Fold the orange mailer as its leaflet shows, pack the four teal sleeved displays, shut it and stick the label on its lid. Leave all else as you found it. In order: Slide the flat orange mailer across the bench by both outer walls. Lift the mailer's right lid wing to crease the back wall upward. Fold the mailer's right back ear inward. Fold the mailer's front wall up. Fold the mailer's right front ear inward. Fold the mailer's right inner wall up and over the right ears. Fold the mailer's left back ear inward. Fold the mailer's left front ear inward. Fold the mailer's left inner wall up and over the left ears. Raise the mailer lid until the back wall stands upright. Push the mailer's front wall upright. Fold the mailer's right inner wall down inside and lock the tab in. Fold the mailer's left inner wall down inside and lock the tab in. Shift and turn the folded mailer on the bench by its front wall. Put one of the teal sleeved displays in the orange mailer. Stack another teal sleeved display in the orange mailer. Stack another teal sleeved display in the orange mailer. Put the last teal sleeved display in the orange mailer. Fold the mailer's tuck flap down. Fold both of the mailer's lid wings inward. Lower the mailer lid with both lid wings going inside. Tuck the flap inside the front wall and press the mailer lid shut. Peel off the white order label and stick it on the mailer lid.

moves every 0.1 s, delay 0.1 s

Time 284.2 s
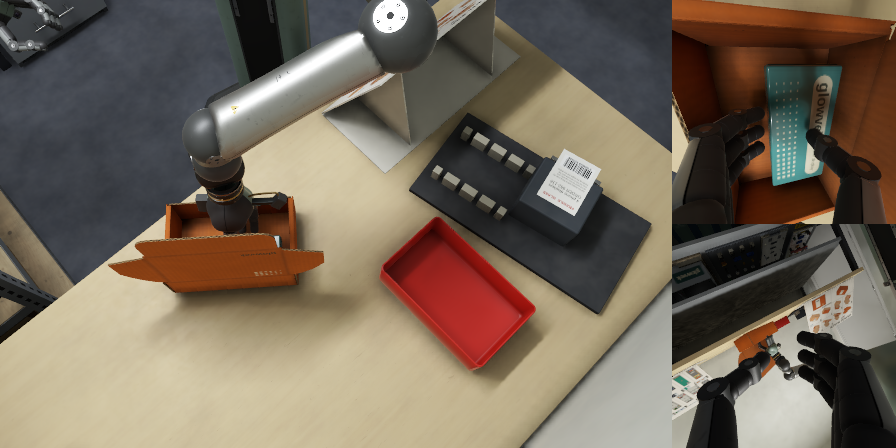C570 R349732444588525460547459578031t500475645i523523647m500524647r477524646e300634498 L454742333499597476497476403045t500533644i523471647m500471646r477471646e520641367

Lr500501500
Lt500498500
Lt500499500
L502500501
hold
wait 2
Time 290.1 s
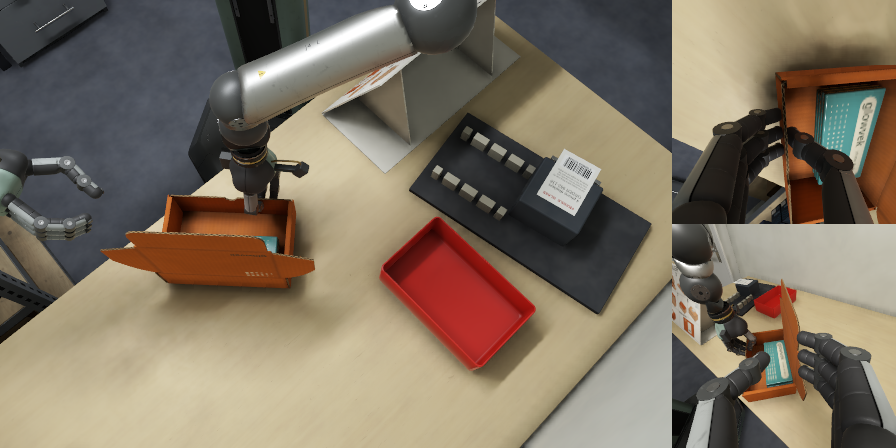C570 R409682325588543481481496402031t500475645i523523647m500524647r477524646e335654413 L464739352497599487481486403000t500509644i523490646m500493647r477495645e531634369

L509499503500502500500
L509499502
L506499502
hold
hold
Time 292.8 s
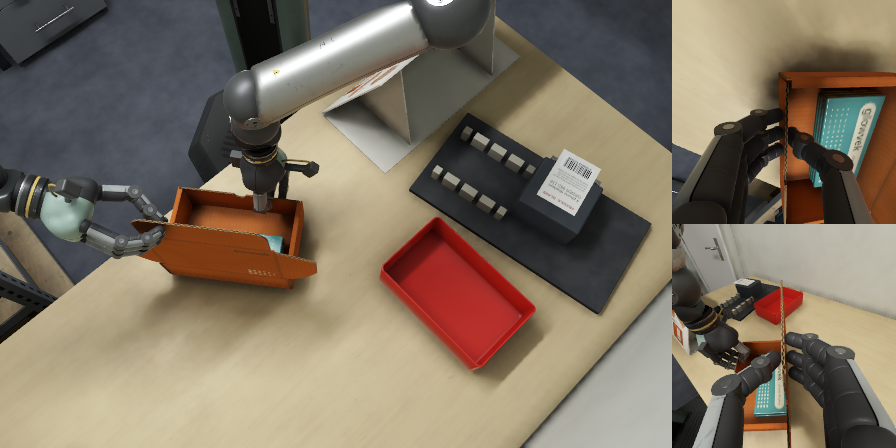C570 R432690320589542486486496401002t500489645i523509647m500509647r477510646e351654404 L467739353497599487479486403000t500509644i523491646m500493647r477494645e535633371

Rt500500501i500495500m500498500r500496500
Rt500499500i500501500m500501500r500496500 Lr500503500
Rt500504498i500498499m500498499r500499500
R500499503497500500500t500513494i500494497m500493497r500496498
R500499505493500501500t500520490i500490496m500489496r500493496
R500500507489500501500t500521489i500488495m500489495r500491495
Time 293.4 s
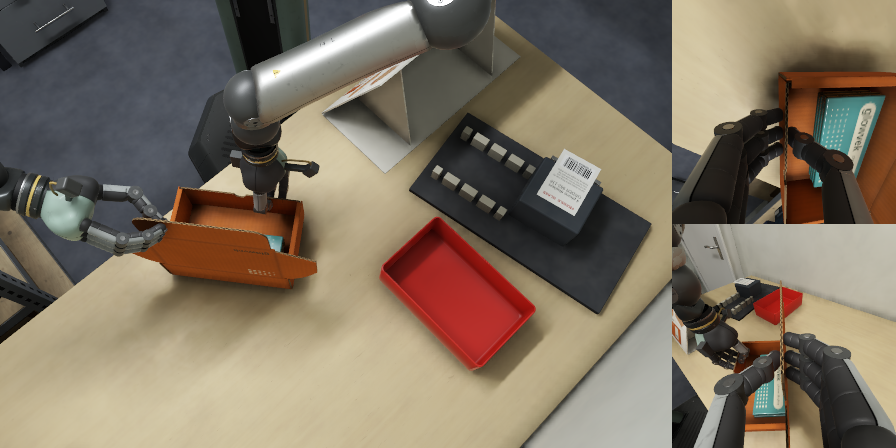C570 R432690320589542484486491401000t500491645i523508647m500507646r477507646e349655405 L467739353497599487479487403000t500509644i523491646m500493647r477494646e535633371

R500500508484500501500m500489495
R500501508482500502500i500487494
R500502508482500502500r500493497
R500502508482500502500
R500503508481500502500 L500499501
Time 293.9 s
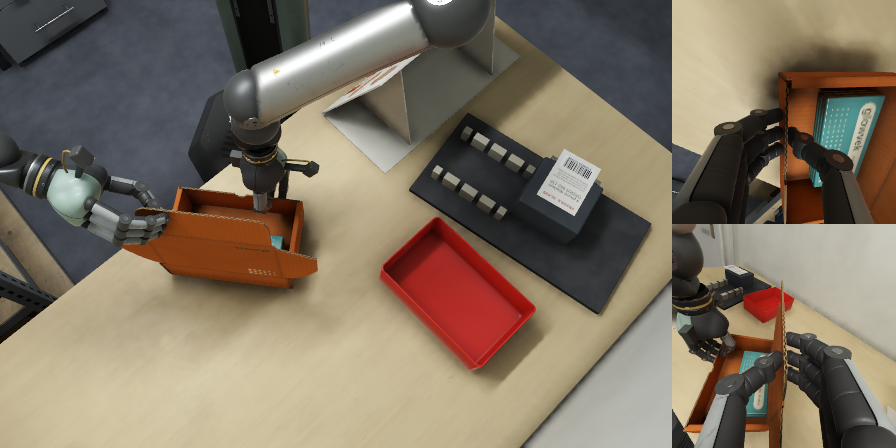C570 R432691324588539471487461409000t500491644i523509647m500507646r477504645e341664414 L467739353497599487479486403000t500509644i523491646m500493647r477494646e535633371

R500504507481500502500i500484493m500489495r500495498
R500505507482500503500
R500506506481500503500i500482492r500497499
R500507506481500502500
R500507505481500503500e493509513
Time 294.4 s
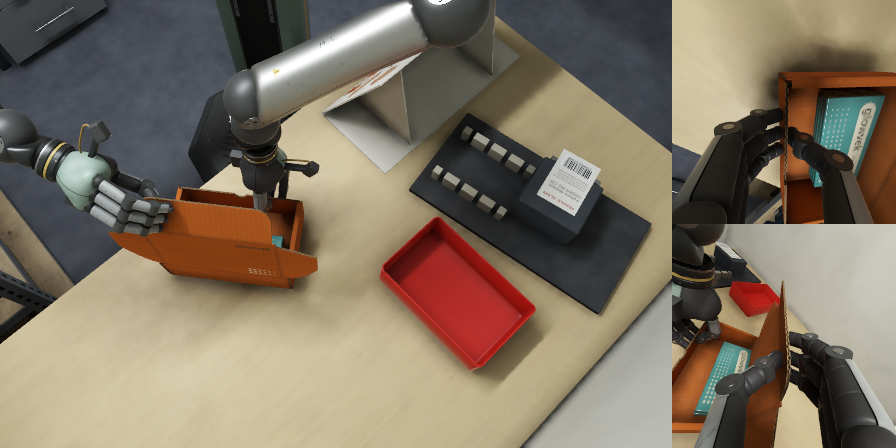C570 R433692327586529458490429430000t500492644i523510647m500507646r477504645e336672424 L467739353497599487479486403000t500509644i523491646m500493647r477494646e535634371

R500508505481500503500e494507512
R500509505482500503500e497509511
R499509504482500503500
R499509504481500503500
R499510503481500503500
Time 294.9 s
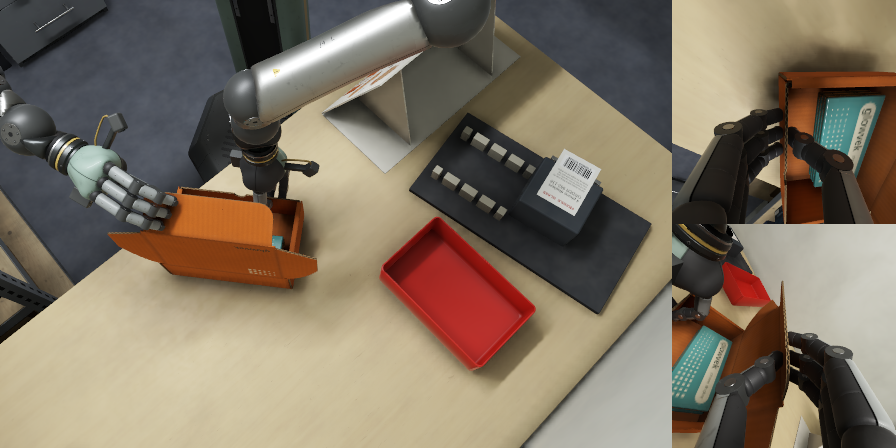C570 R433695329585518450494409458000t500492644i523510647m500507647r477505645e333676430 L467739353497599487479486403000t500509644i523491646m500493647r477494646e535634371

R499510503481500502500
R499510503482500502500
R499510502482500503500
R499510501481501503500
R499510501481501503500 Lr500504498
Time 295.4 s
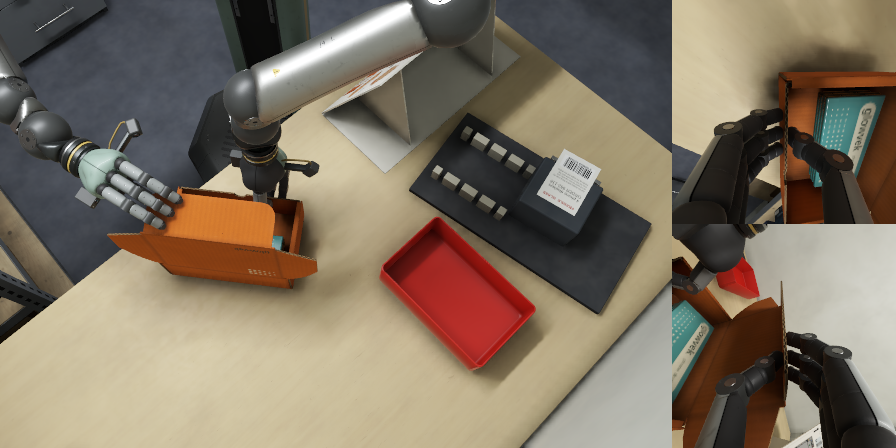C570 R433698330584505446498401488000t500492644i523509647m500507647r477506646e335682435 L467739353497599487479486403000t500509644i523491646m500493647r477494646e535634371

R499509501482500503500t500518490m500487494r500494497
R499509500482500502500
R499509500482500502500
R499509499482500503500
R499509499481500503500
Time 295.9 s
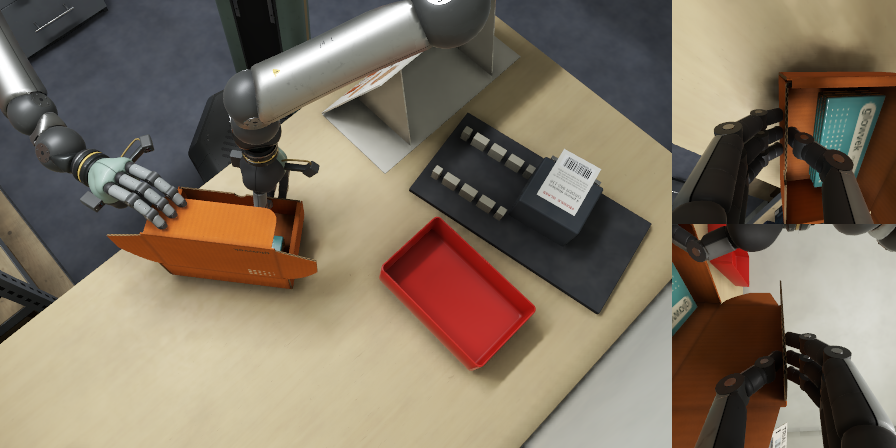C570 R433702329584489447503403526000t500492644i523508647m500507646r477506646e339685435 L467739353497599487479486403000t500509644i523491646m500493647r477494646e535633371

R499509499482500502500
R499509498482500502500
R499509497482500503500
R499508497482501503500
R499507497483501502500
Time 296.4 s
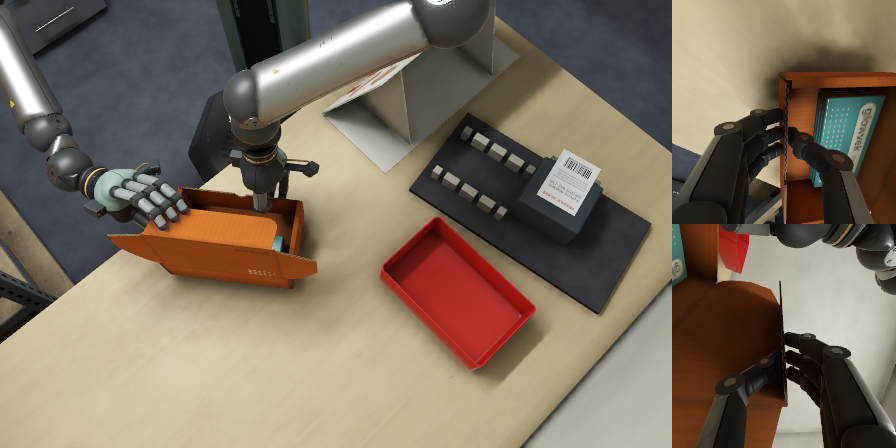C570 R433706328585476453508418556000t500492644i523507647m500507646r477507646e345687431 L467739353497599487479486403000t500509644i523491646m500493647r477494646e535633371

R499506498487500502500
R499504499492500502500
hold
hold
R499501501502500500500t500513493i500489495m500490496r500494498 Lt500488494i500507497m500507497r500503499
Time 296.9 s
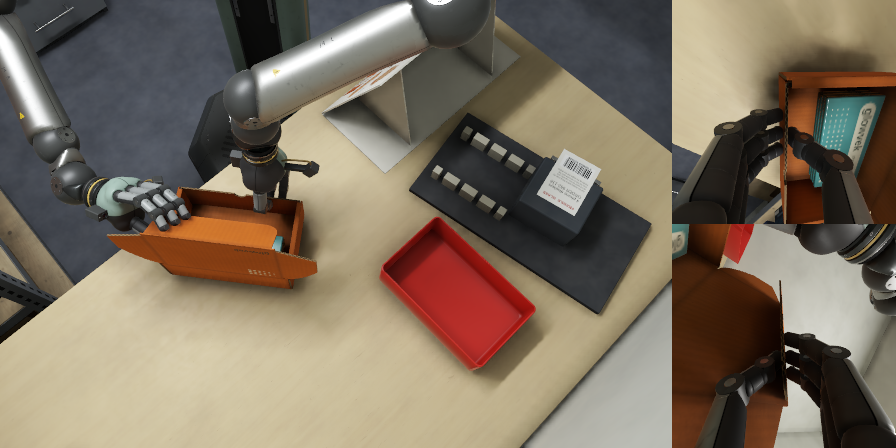C570 R433706327585472456509424564000t500492644i523507647m500507646r477507646e349688429 L467739353497599487479486403000t500509644i523491646m500493647r477494646e535633371

R499501501503500500500t500505498i500496499m500497499r500498500 Lt500496498i500502499m500502499r500501499
R499500502505500500500t500499500i500501500m500501500r500501500 L500499500499499500500t500501500i500499500m500499500r500499500
R499499502506500500500m500500499r500500499
R500499502506500500500m500500499r500500499 L500499500500498500500
R500499502506500500500i500498499m500498499
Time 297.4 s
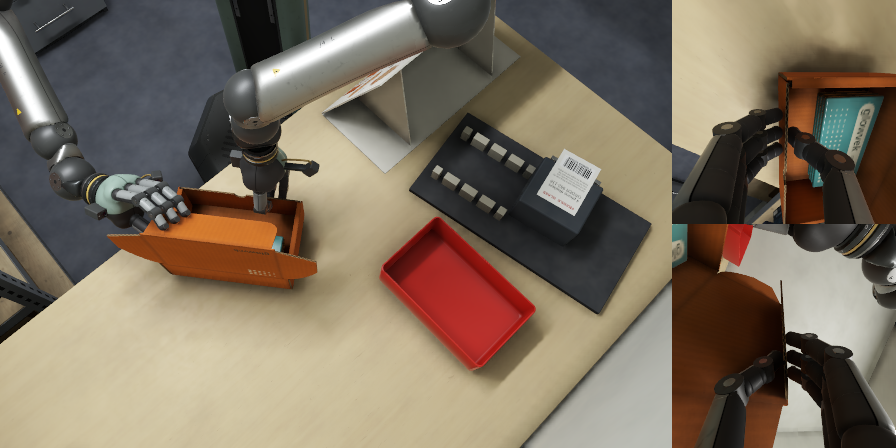C570 R433706328585476453508418557001t500491645i523510647m500510647r477509646e347688431 L467739352497599487481486403002t500510645i523489646m500491647r477492646e535634371

R499499502507499499500t500499500i500500499m500500499r500501500 L499499500500498500500t500501500i500498500m500498500r500498500
R498499503507499499500t500498500 L499499500500498500500i500499500m500499500
R493498506510500499500t500495500i500504499m500505500r500505500e487495505 L500499500500498500500t500505500i500495500m500495500r500495500
R486498511514500499500t500498500i500500499m500501500r500502500 L500499500t500502500i500499500m500498500r500497500
R480496514517500499500t500495500i500502499m500504500r500504500 L499499501500498500500t500505500i500496500m500496500r500494500
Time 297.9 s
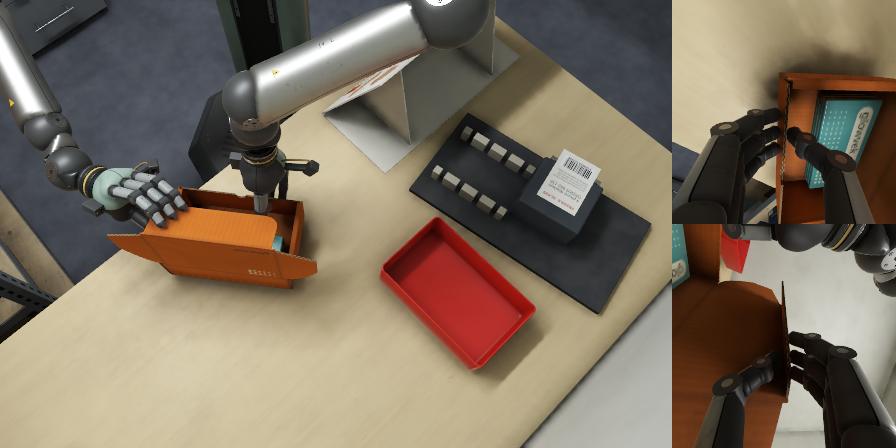C570 R430705330584482450506410542008t500488645i523515647m500513647r477512646e340686435 L467739352497599487484486402008t500513645i523486646m500488647r477489646e534634371

R479495514517499499500t500498500i500499498r500502500 L499498501t500502500i500498500m500499499r500498500
R480496510511498501500t500494500i500503498m500505499r500506500 L500493501499499500500t500505500i500495500m500496499r500495500
R484496505504497504500t500492500i500507498m500507499r500508500 L500487500499499500500t500502500i500498500m500498500r500499501
R488497500497494508500t500489500i500509500m500509499r500510500 L501480500t500505500i500495500m500495500r500495500
R491497499491492510500i500507501m500506500 L502476500t500503500i500498500m500498500r500498500
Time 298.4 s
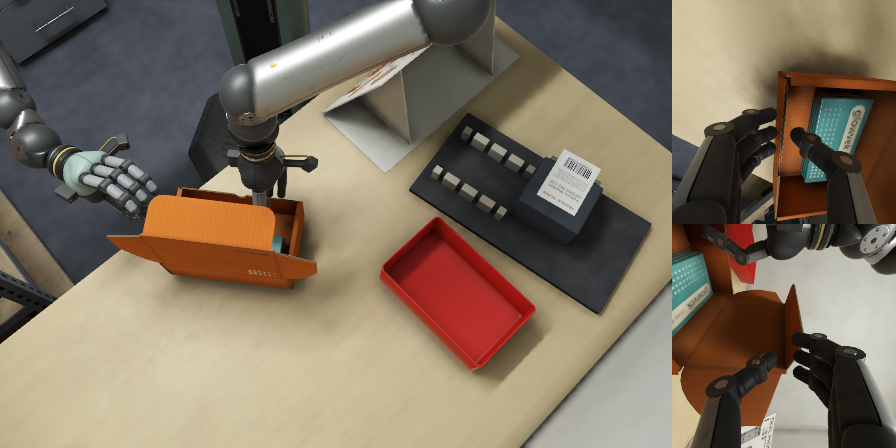C570 R421704335587494451509405528023t500480645i523520645m500521646r477520646e329679439 L467734352497599486486486402015t500517645i523482646m500484646r477484647e535631371

R491497498488492512500 L506476500501498503500t500506500i500495500m500495500r500495500e513487506
R492497498488492512500 L511481500501496506500t500507500i500494500m500493500r500494500e524490512
R492496496488491512500m500500501 L517485500500494509500i500495500e535495520
R493497496489491512500 L520489499500493512500i500498500r500496500
R493497496489492512500m500499500 L522491498500493513500
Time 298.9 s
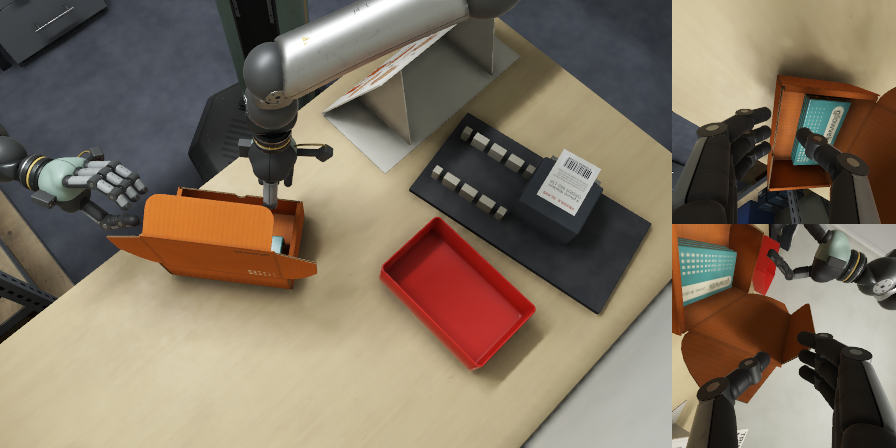C570 R416703333594506466524417550032t500474645i523524646m500525647r477524646e327668429 L474724351486598486496486401030t500525645i523476646m500477646r477477646e551627380

R493497496488492512500 L522492498500493513500
R492497496488492512500 L521493499501493513500
R491497496488492513500 L521493499501492513500
R491497496488492513500 L521492498500492513500
R491497496489492512500 L520491497500493513500
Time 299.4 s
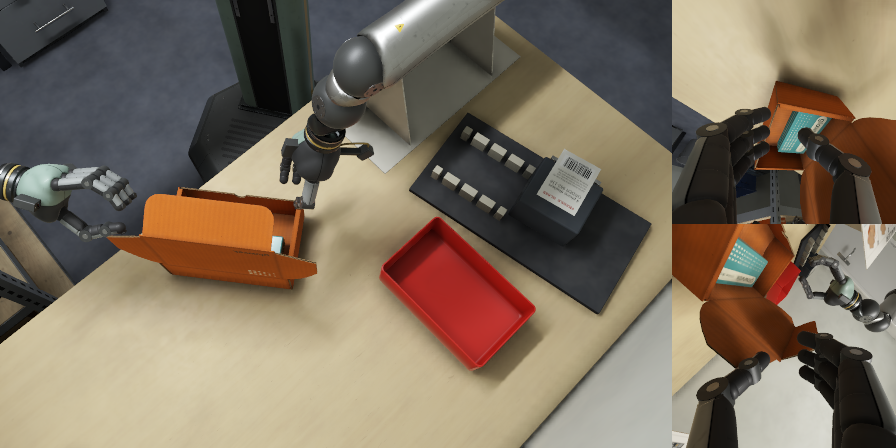C570 R412702330595522477532437571032t500474645i523524646m500524647r477524646e327655421 L485720349465592484514488402032t500525645i523476646m500476646r477476646e570629399

R491497496489492512500 L519491494501494512500
R492497496488492512500 L517490489501497512500
R491497496488492512500 L514487480501502511500
R491497496489491512500 L512485473501508511500
R491497495489491512500 L510484467502510510500
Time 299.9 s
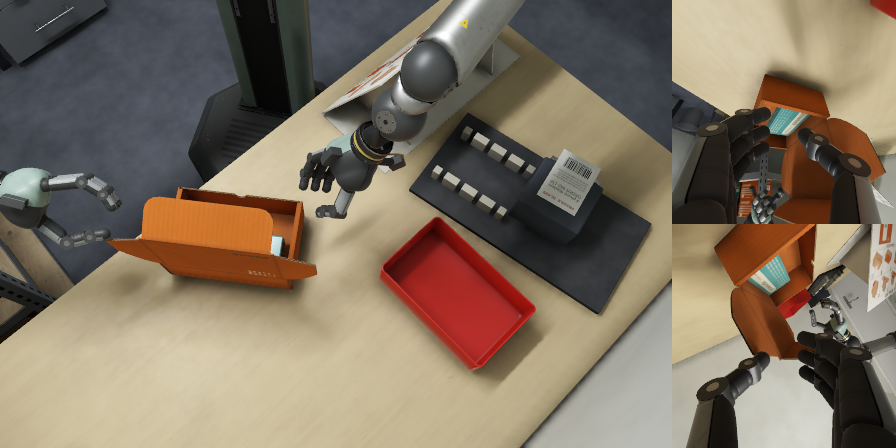C570 R407701328591540485531461587031t500474645i523524646m500524647r477524646e329642414 L493714340445583487515494401032t500525645i523476646m500476646r477476646e575629407

R492497496488492512500 L509483465502510510500
R492497497488492512500 L508482465501511510500
R492497498489492512500 L508483467501511510500e477494466
R491497497489492512500 L507483467502510510500e470494461
R492497497489492512500 L507483467502510509500
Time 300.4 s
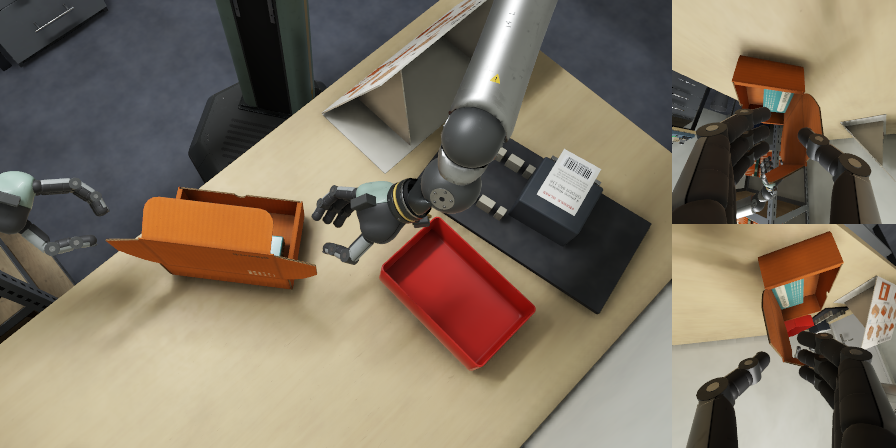C570 R402700325580559488522490597031t500474645i523524646m500524647r477524646e332629410 L498704318428569504494500400032t500525645i523476646m500476646r477476646e564627392

R493497498490494510500 L505486474501508508500
R495498499493496507500 L503489481500505506500
R497498501 L502493491
R499498502499499501500
L500499502500500500500
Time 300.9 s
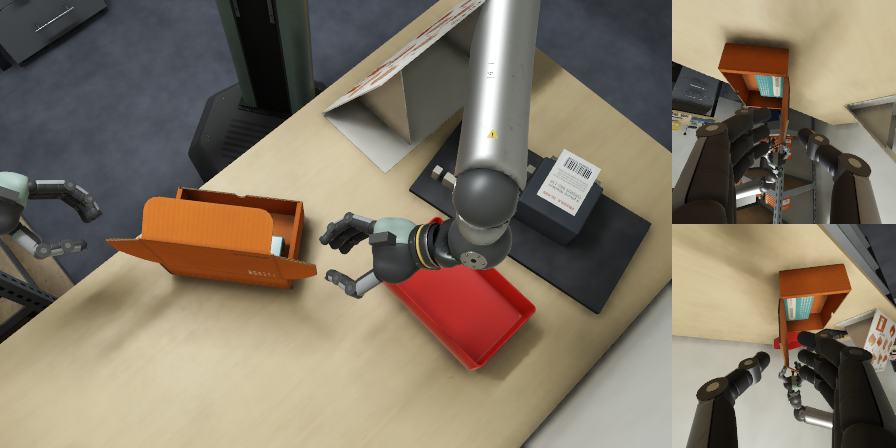C570 R400700324575564487517500599031t500474645i523524646m500524647r477524646e333623409 L499700311424564510487500401032t500525645i523476646m500476646r477476646e553625381

R500499502
hold
hold
hold
L498498503
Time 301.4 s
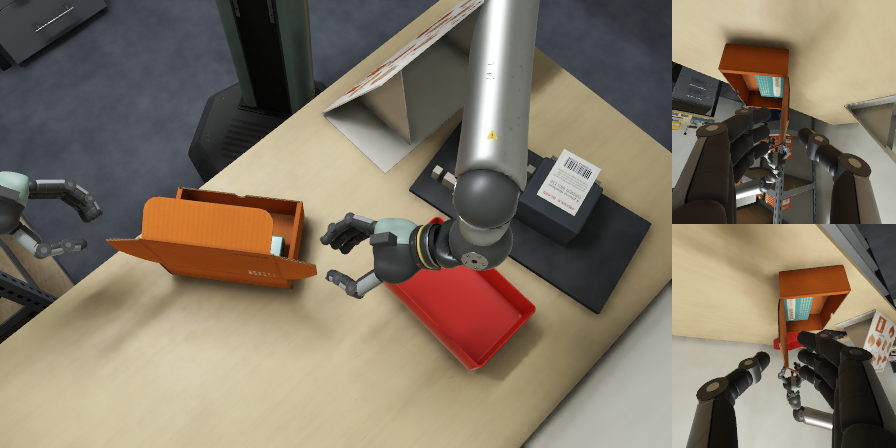C570 R400700324575565487517500599031t500474645i523524646m500524647r477524646e334623409 L499700311424564510487500401032t500525645i523476646m500476646r477476646e552625381

R499499502 L498498504
L498498503
R499499502
hold
hold
R504504500t500501500i500499500m500499500r500498500 L493504501500501500500
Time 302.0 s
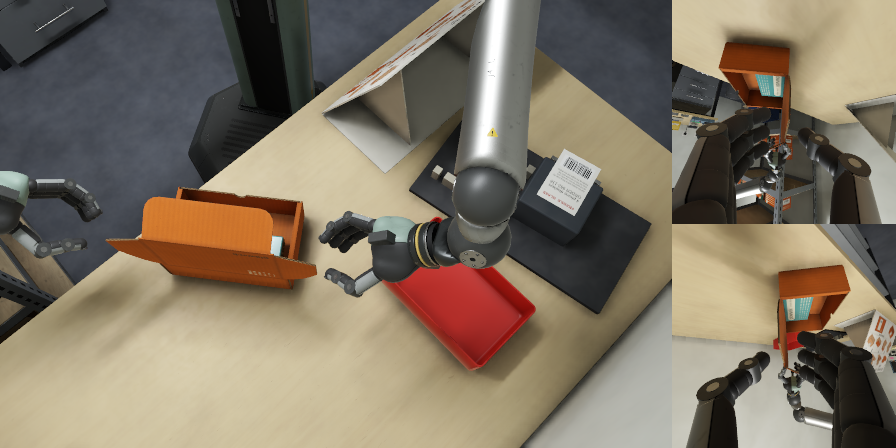C570 R400700324575565487517500599031t500474645i523524646m500524647r477524646e333623409 L499700311424564510487500401032t500525645i523476646m500476646r477476646e553625381

R509510498t500503499m500498499r500499500 L486509501t500496499i500502500m500502500r500502500
R514516496500499500500t500501500m500499500r500500501 L480513500500502500500t500499500i500501500m500501500r500501500
R517518495t500504500i500497500m500496500r500497500 L477515500500502500500t500497500i500501500m500501500r500501500
R517516497500499500500i500496501r500496501 L478514501t500491498i500505499m500505499r500505499
R515513499t500504500r500495500 L482513503t500498500i500503500m500503500r500503500
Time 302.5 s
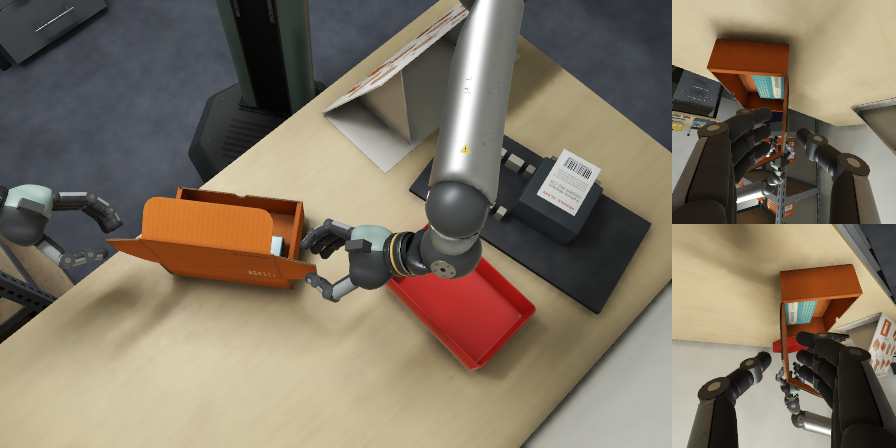C570 R408708321575565489515500599025t500477644i523521646m500520646r477522647e340629404 L489708311424564513484501401027t500522644i523478646m500478646r477478646e548630378

R513510501t500506498i500497499m500497499r500497499 L485510504499500500500t500499500i500501500m500501500r500501500
R511508501t500500501i500499500m500499501r500498500 L487508504t500494498i500503499m500503499r500503499
R506505501t500502501i500496500m500496500r500496500 L491505503t500501501i500500501m500500501r500500501
R502502501t500502501 Lt500497501i500504501m500504501r500504501
R500500501t500504500i500495500m500495500r500495500 L498500502i500503501m500503501r500503501
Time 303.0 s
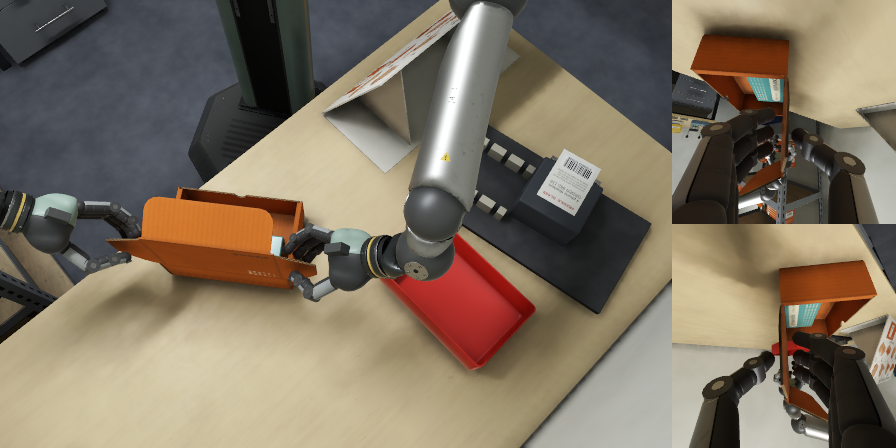C570 R413712320575565489515500599018t500481645i523517647m500517647r477517647e344632402 L484712312424564512484500401021t500519644i523481647m500480647r477481647e547633378

R501500502t500505500i500495500m500495500r500495500 L498500502t500497501i500505500m500505500r500505500
Rt500505500i500495500m500495500r500495500 L498500502t500496501i500506500m500506500r500506500
Rt500505500i500495500m500495500r500495500 L498499502t500495500i500506500m500506500r500506500
R500499501t500505500i500495500m500495500r500495500 Lt500495500i500506500m500505500r500506500
Rt500505500i500495500m500495500r500495500 Lt500494500i500506500m500506500r500506500
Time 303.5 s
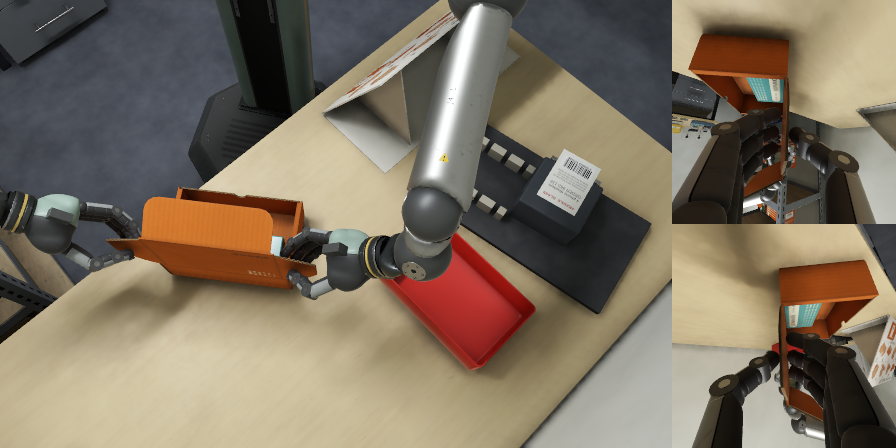C570 R413713320575565489515500599005t500487645i523510647m500510647r477510647e344633402 L483712312424564512484500401008t500514645i523489647m500488647r477489647e547633378

Rt500505500i500495500m500495500r500495500 Lt500495500i500506500m500506500r500506500
Rt500505500i500495500m500495500r500495500 Lt500494500i500506500m500506500r500506500
Rt500504498i500497499m500497499r500497499 Lt500496498i500503499m500502499r500502499
Rt500512494i500494497m500494497r500494497 Lt500488494i500506497m500505497r500505497
Rt500519489i500490495m500490495r500490495 Lt500481489i500510494m500509495r500509495
Rt500520489i500490495m500490495r500490495 Lt500480488i500511494m500510495r500510495
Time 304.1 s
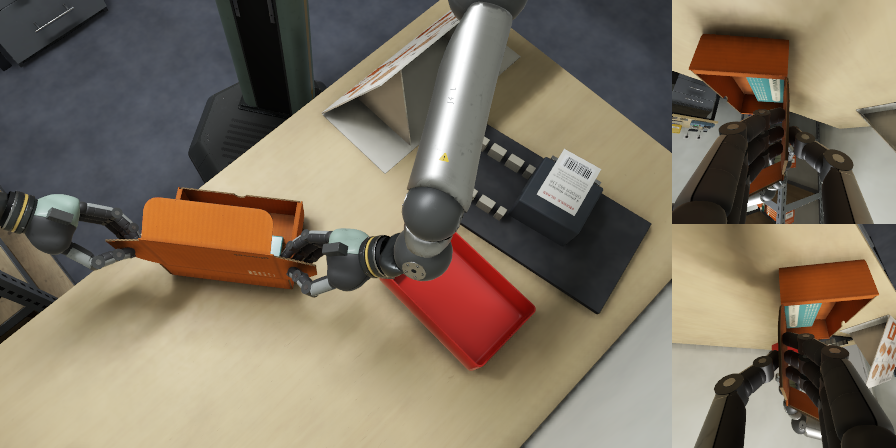C570 R414713320575565489515500599000t500490645i523506647m500507647r477507647e344633402 L483712312424564512484500401000t500510645i523493647m500493646r477494647e547633378

Rt500520489i500489495m500489495r500489495 Lt500480489i500512494m500510495r500511495
hold
Li500512495
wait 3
L500498501
hold
L500498502
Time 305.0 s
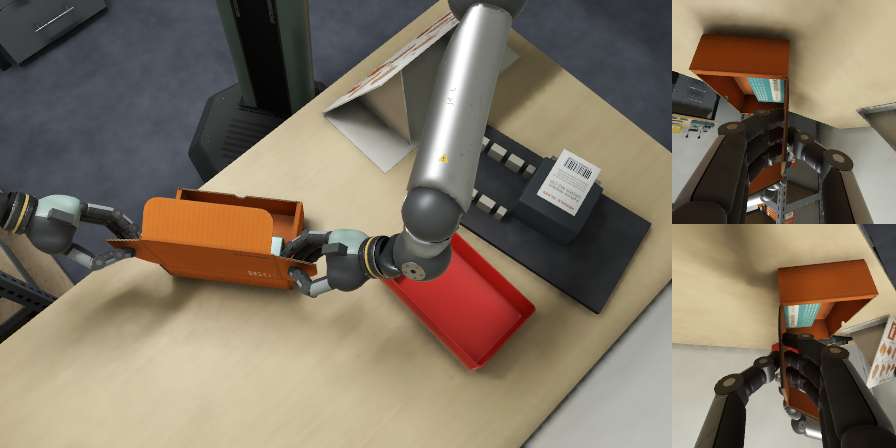C570 R414713320575565489515500599000t500491644i523506647m500506647r477506647e344633402 L483712312424564512484500401000t500509644i523493647m500494646r477494646e547633378

hold
hold
R499499504500505500500 L500499504500496500500
R499499505500510500500 L500499506500490500500
R500499508499514500500 L500499508500486499500
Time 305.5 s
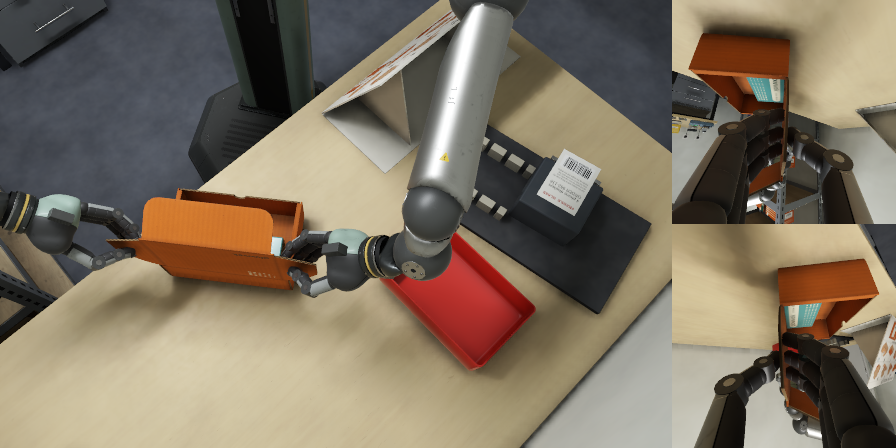C570 R414713321575565485520500598000t500491644i523506647m500506647r477506647e341633404 L483712312423564509488500401000t500509644i523493647m500494646r477494646e552635381

R501499509499517500500 L500499509500483499500
R501499508500518500500e481502514 L500499509500481500500
R501499507500518500500 L499499508500481500500
R502499507500518500500 L499499508500481500500
R503499508500518499500 L498499508499481500500
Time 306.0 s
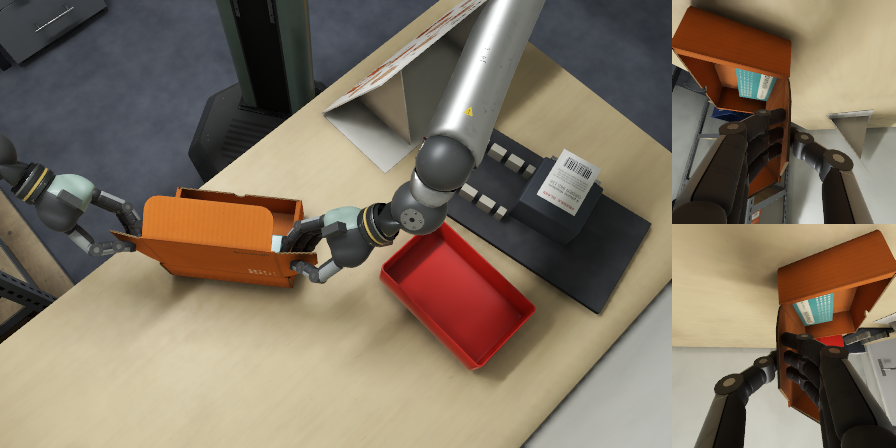C570 R415713324566565462549500587000t500491644i523505646m500506647r477507647e330635412 L483712315425564485520500402000t500509644i523494646m500494646r477493646e567638396

R503499508500519500500i500491496r500487494 L497499508499481500500
R504499507500519500500 L496499508500481500500
R504499506500519500500 L496499508500481500500
R505499505500518500500 L495499507500481500500
R505499505500518500500e507504495 L495499507500481500500
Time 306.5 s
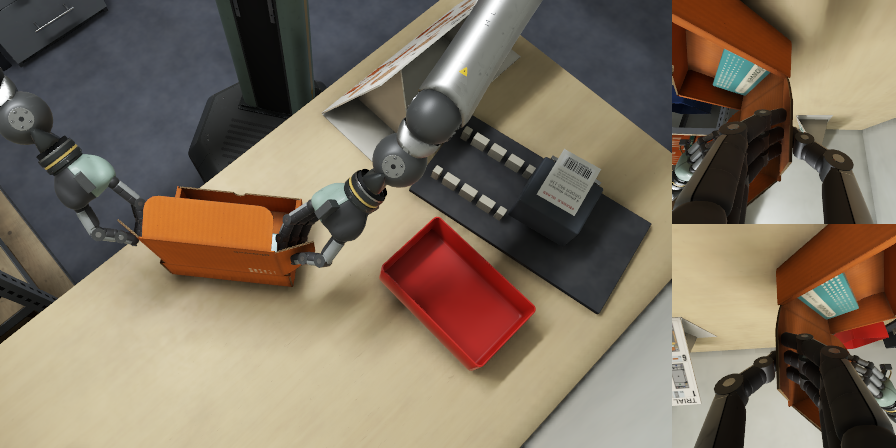C570 R417713326549565442576500565000t500491644i523505646m500506647r477507647e328638414 L482712318435564459553500415000t500509645i523495646m500494646r477493646e573638405

R505499505500519500500e510505493 L494499507500481500500
R506500505499519500500e512505491 L494499506500482500500
R506500504499518500500e515508490 L494499506499482500500
R506499504500518500500e520508488 L493499506499481500500
R507499503500518500500 L492499505500482500500
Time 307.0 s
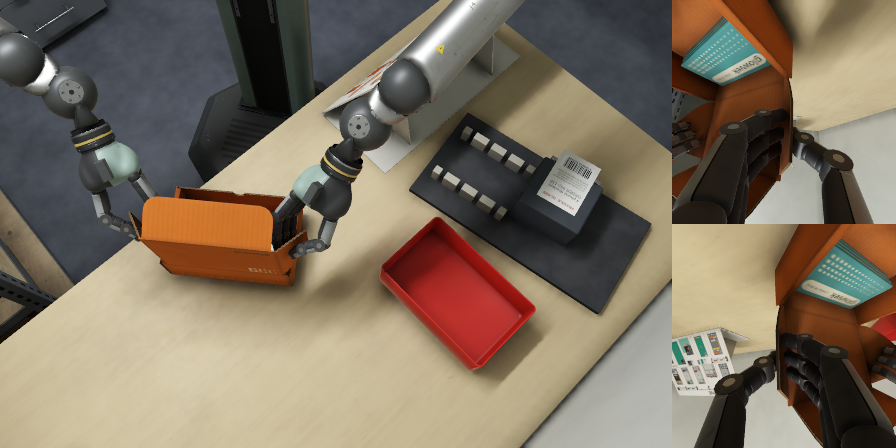C570 R419713328527564428594500535000t500491644i523505646m500506646r477507647e334641410 L480712321453564439579500439000t500509645i523495646m500494646r477493646e573639406

R510499502500514500500 L488499505500486500500
R514499502500509500500 L485499505500490500500i500510495m500509496e489505484
R515499500 L484499504
R513498499500501500500i500487494r500493496 L484498502
R510498500i500484492r500496498 L487498502499501500500i500514493m500508497r500506497
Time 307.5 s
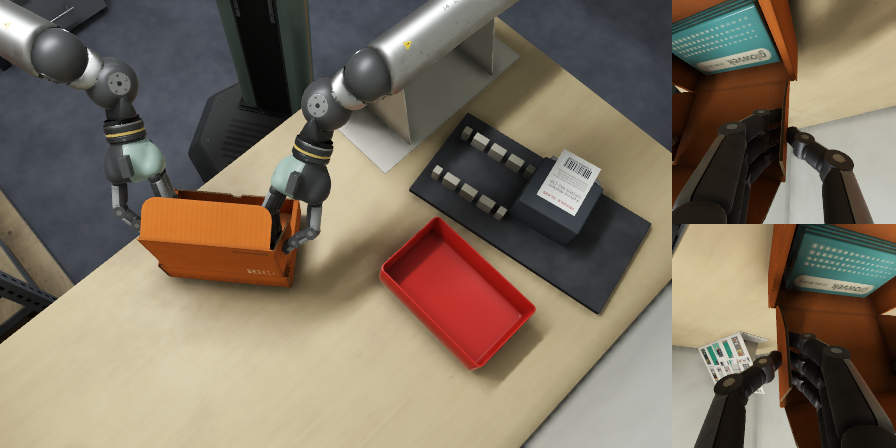C570 R424713328512564425599500516000t500490645i523510648m500506646r477501645e343645405 L476712322466564431590501457000t500510645i523492647m500494646r477497645e569641400

Ri500482491r500499499 Li500516492r500503498
hold
hold
R505499502t500511495i500490496m500495498r500499500 Lt500489495i500509496m500504498r500501499
Rt500501500i500500501m500501500 L494499502t500499500i500500501m500500499r500501500
Rt500499500i500501500r500501500 Lt500501500i500499500m500499500r500499500
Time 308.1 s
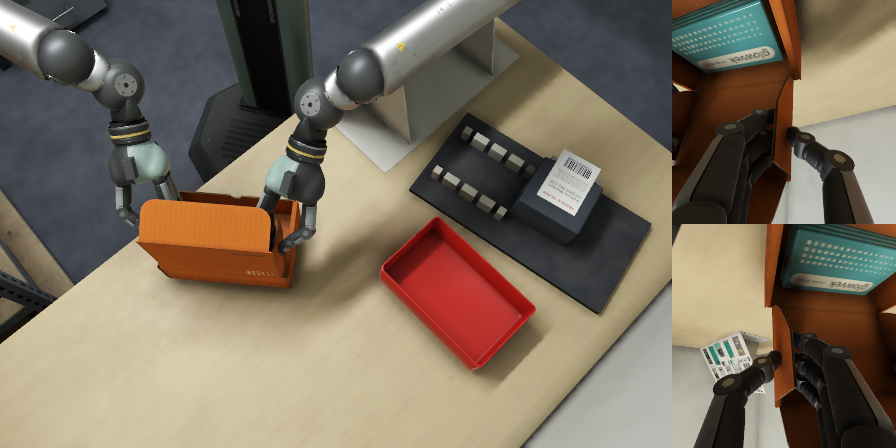C570 R425713327512564424599500515000t500489645i523510648m500505647r477501644e344645405 L475712322467564430591501458000t500511645i523490648m500495646r477499644e569642400

Rm500501500 L495499502
Rt500501499i500501499m500501500r500502500 Lt500499499i500499499m500499500r500498500
R500500501
Rt500500499i500503499m500503500r500503500 Lt500500498i500497499m500496500r500496500
R499500502m500503500r500503500 L499500501i500497500
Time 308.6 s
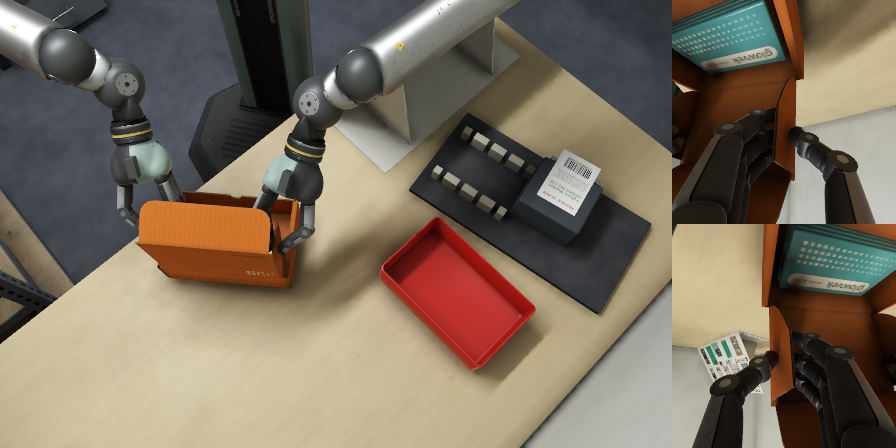C570 R426713327513564425599500516005t500485646i523513648m500507647r477503644e344645405 L474712323466564431590501456005t500515646i523488647m500493646r477497644e569642400

Rt500500499m500503500r500503500 Li500497500m500496500
R498500502t500497499i500504500m500507500r500508502 L500499501t500502499i500496500m500494500r500492501
R498499502t500499499i500502500m500505500 L500499501t500502500r500491502
R498499502t500495499i500504499m500508500r500510502 L500499501t500505500i500496500m500493501r500490502
R497497505t500498499i500501499m500504500 L502496504i500498499
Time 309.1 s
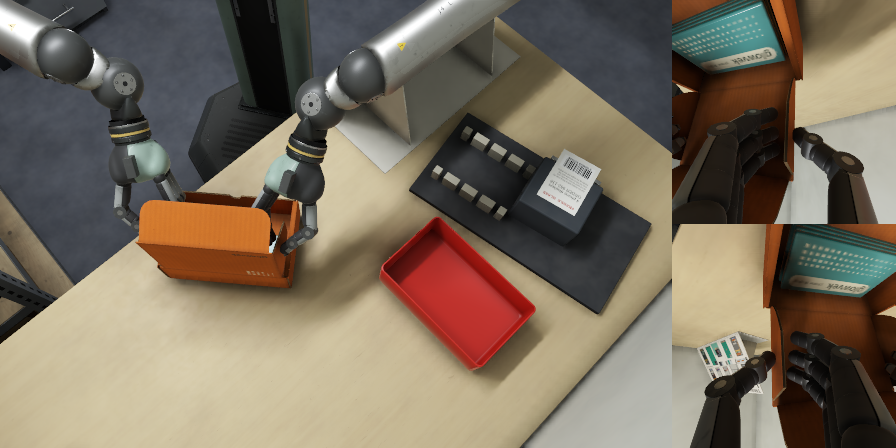C570 R425713328513565425599500517018t500479645i523517647m500515647r477513646e343645405 L475712323466564431590501456018t500521645i523483647m500484646r477486646e569642400

R495492510t500495499i500504499m500506500r500508501 L506492509t500506499i500496499m500494500r500493500
R492487515499500500500i500502500m500503500 L509488513m500496500r500495500
R491485518t500494499i500505500m500506500r500507500 L511485516t500506499i500494500m500494500r500493500
R489486518499499500500m500504500 L513485515500501500500i500496500m500496500
R488488515499497500500t500493499i500506500m500506500r500506500 L514488512500504500500t500505500i500495500m500495500r500495500
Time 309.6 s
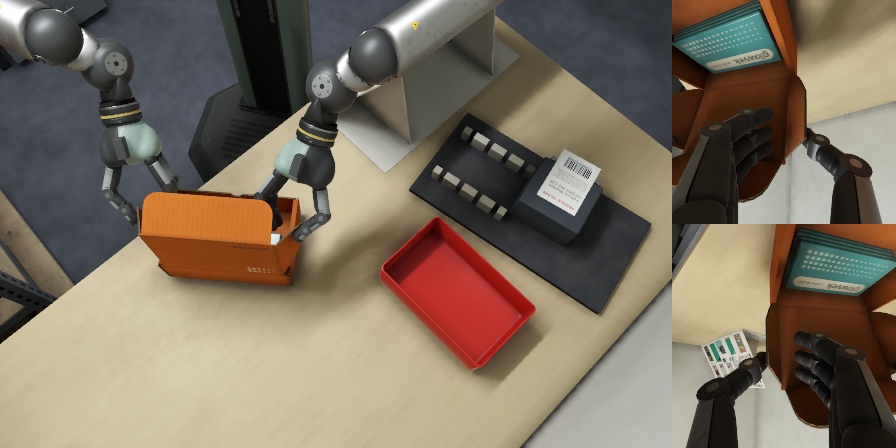C570 R421707335514564424598500518031t500473644i523522647m500522647r477521647e337643408 L480706329465564431589501455032t500527644i523478646m500478647r477478646e575637408

R486493512498492499500t500496500 L515493508499508501500i500496500m500496500r500495500
R485497508497487497500t500498501i500504500m500504500r500504500 L515497505497513503500t500501501
R483499506496483497500t500499501i500503500m500503500r500504500 L515499503496517504500i500497500m500497500r500497500
R483499505495482497500t500500501 L516499501495518504500
R483500504494482496500i500503500m500503500r500503500e473498529 L516500500495518504500t500501500i500497500m500497500r500498500
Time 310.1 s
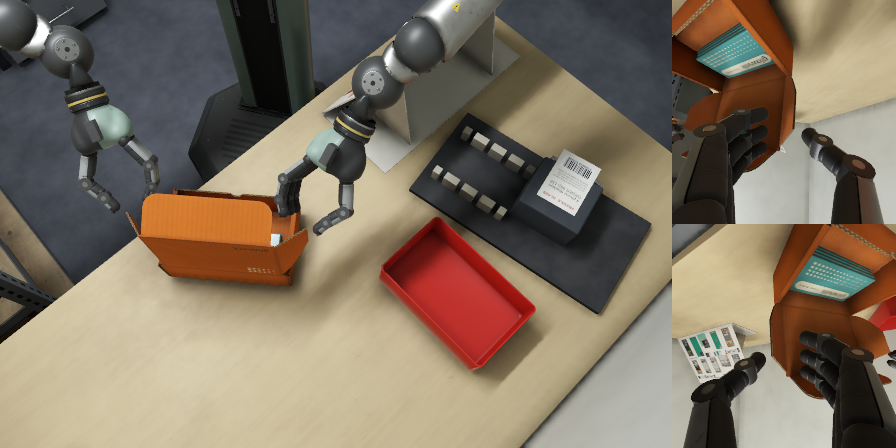C570 R414705340534559426591499541040t500469645i523527647m500527647r477527647e321640422 L488705331446558439576502435039t500530645i523473646m500473647r477473646e581631420

R482501504494482496500i500502500e478497526 L517501500496518505500i500498500
R482500502494482497500t500499500i500502500m500503500r500502500e482498523 L516500499496518505500t500502500i500498500m500498500r500498500
R485501502495482497500 L514500499496517504500m500498500
R487502499495482496500t500498500i500502500m500502500r500502500 L510501496496517505500t500502500i500498500m500498500r500498500
R490502494495483495500 L506502492496517506500
